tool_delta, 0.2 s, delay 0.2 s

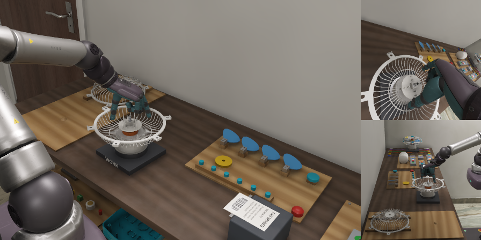R -132 601 1014, 1 100 2, 99 -1 16, 66, tips 15 -8 124, 15 102 125, 6 44 75, -10 40 66, -21 39 60. Base. Camera 751, 2 52 86, 100 -3 0

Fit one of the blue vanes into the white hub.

R499541465500500513470t500521501i500477500m500500500r500500500l500500500 B500500500
